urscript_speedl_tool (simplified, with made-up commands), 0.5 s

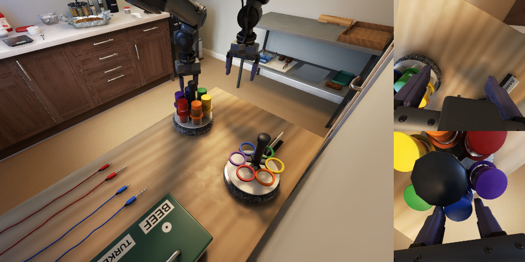R -40 434 709, 0 100 0, -96 0 -27, 50. L 175 367 705, 0 100 0, 87 0 -49, 94. Base. Camera 579, -1 70 71, 100 1 0

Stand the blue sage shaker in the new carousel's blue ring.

right: speedl(in_tool([-0.001, 0.004, -0.044, 0.00, 0.00, 0.00]), a=5)
right: rq_move(124)
left: speedl(in_tool([0.000, 0.000, 0.000, 0.00, 0.00, 0.00]), a=5)
left: rq_move(1)
set_base([0.000, 0.000, 0.000])
